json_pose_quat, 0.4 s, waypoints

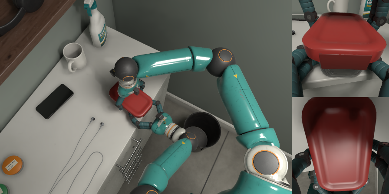R 549 -287 60, 1 -3 -100, -17 -99 2, 91, tips 0 -53 145, 12 55 146, -12 55 146. L 500 -277 24, 96 -18 -21, -18 -98 0, 71, tips 0 47 146, 12 -42 147, -12 -40 147. Camera 319 23 962, 18 -35 -92, -87 -49 2
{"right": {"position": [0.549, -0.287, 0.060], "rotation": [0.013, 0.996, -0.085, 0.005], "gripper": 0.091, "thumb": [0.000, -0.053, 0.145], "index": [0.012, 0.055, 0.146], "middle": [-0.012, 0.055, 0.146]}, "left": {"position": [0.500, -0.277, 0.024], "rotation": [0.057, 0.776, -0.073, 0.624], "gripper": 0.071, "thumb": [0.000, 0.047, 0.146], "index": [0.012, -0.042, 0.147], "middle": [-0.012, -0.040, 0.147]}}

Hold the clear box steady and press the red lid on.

{"right": {"position": [0.549, -0.287, 0.063], "rotation": [0.014, 0.996, -0.085, 0.002], "gripper": 0.076, "thumb": [0.000, -0.027, 0.144], "index": [0.012, 0.033, 0.147], "middle": [-0.012, 0.032, 0.147]}, "left": {"position": [0.501, -0.278, 0.024], "rotation": [0.057, 0.776, -0.074, 0.624], "gripper": 0.056, "thumb": [0.000, 0.035, 0.145], "index": [0.012, -0.031, 0.146], "middle": [-0.012, -0.030, 0.146]}}
